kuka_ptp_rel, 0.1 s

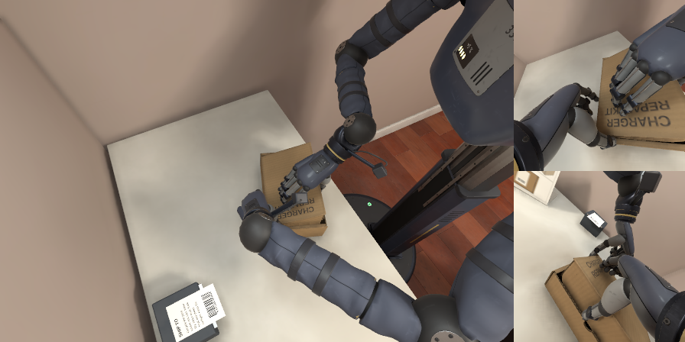R joints 29 15 -79 110 -4 -71 55, 385 94 103, 13 8 -99, 84 52 15, 94, tips 16 -6 124, 21 103 124, 4 102 125, -12 101 122, -28 100 105. L joints 39 37 -56 82 86 -64 -29, 477 131 83, -36 -10 -93, -47 88 9, 56, tips 17 3 124, 15 -93 126, 6 -44 71, -9 -41 63, -22 -40 57. Torso joints 874. Base. Camera 511 423 776, 0 -52 -85, -100 1 0

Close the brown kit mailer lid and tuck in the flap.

R: PTP_REL {A1 0.11, A2 -0.60, A3 0.00, A4 -0.07, A5 1.10, A6 -1.42, A7 -0.57}
R: GRIP(84.7)
R: SET_thumb({thumb_x -1.0, thumb_y 0.0, thumb_z 0.4})
R: SET_index({index_x 0.0, index_y -1.1, index_z 1.0})
L: PTP_REL {A1 0.00, A2 0.00, A3 0.02, A4 -0.06, A5 0.04, A6 -0.01, A7 -0.07}
L: GRIP(52.7)
L: SET_thumb({thumb_x 0.2, thumb_y -2.0, thumb_z -0.9})
L: SET_index({index_x 0.2, index_y 2.8, index_z 0.0})
L: SET_middle({middle_x 0.0, middle_y 0.1, middle_z 1.1})
